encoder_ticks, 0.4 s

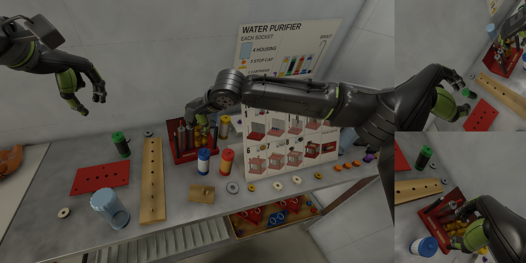R joints 97 24 -94 97 70 -59 35, 527 14 1017, 8 -7 -99, 73 69 1, 35, tips 15 22 124, 24 72 126, 6 72 125, -10 40 66, -22 39 59. L joints 135 67 -102 120 94 -79 44, 422 255 1181, 1 0 -100, -99 17 -1, 35, tips 15 -22 124, 24 -72 126, 6 -72 125, -10 -40 66, -21 -39 60. Torso joints 428. Base. Head 2 43. Camera 105 4 1402, 72 2 -69, 3 -100 0
3148,2321,982,3149,2846,1379,2446,35,15,22,124,24,72,126,6,72,125,-10,40,66,-22,39,59,3583,2812,883,3408,3114,1146,2546,35,15,-22,124,24,-72,126,6,-72,125,-10,-40,66,-21,-39,60,428,0,0,2048,2068,2543

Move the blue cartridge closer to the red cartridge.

3109,2405,951,3281,2742,1372,2545,35,15,22,124,24,72,126,6,71,125,-10,41,65,-21,39,59,3582,2814,883,3407,3114,1146,2543,35,15,-21,124,24,-72,126,6,-72,125,-10,-40,65,-21,-39,60,428,0,0,2048,2068,2543
